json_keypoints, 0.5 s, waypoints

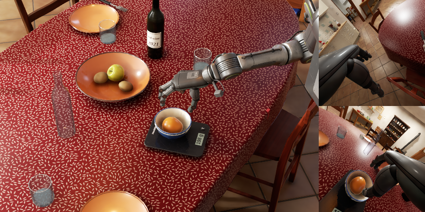R 412 -492 170, 23 -9 -97, 90 -37 24, 83, tips 18 5 148, 28 105 149, 8 106 149, -12 48 76, -26 47 67. L 729 265 263, 0 0 -100, -100 0 0, 114, tips 18 13 147, 25 -124 148, 5 -124 149, -15 -125 145, -33 -123 122. Camera 813 798 1482, -18 -69 -70, -97 24 1
{"right": {"points": [384.6, -481.0, 286.8, 365.7, -473.1, 157.9, 457.9, -511.1, 183.0], "thumb": [17.8, 5.0, 148.1], "index": [28.3, 105.5, 149.3], "middle": [7.9, 105.9, 149.2], "ring": [-11.5, 47.9, 75.7], "little": [-26.1, 47.1, 67.3]}, "left": {"points": [729.2, 265.0, 383.3, 661.8, 265.2, 263.5, 796.0, 265.2, 263.2], "thumb": [17.9, 12.6, 147.0], "index": [25.1, -124.1, 148.4], "middle": [4.8, -124.5, 149.1], "ring": [-14.9, -125.3, 144.6], "little": [-33.4, -123.0, 122.4]}}

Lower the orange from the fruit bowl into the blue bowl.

{"right": {"points": [374.9, -476.0, 332.9, 330.8, -459.1, 203.8, 453.6, -508.9, 225.1], "thumb": [17.7, -13.4, 147.3], "index": [28.4, 121.2, 149.4], "middle": [7.9, 124.8, 149.3], "ring": [-11.5, 47.9, 78.7], "little": [-25.0, 47.1, 70.6]}, "left": {"points": [729.0, 264.9, 383.6, 661.8, 265.0, 263.7, 796.0, 265.0, 263.5]}}
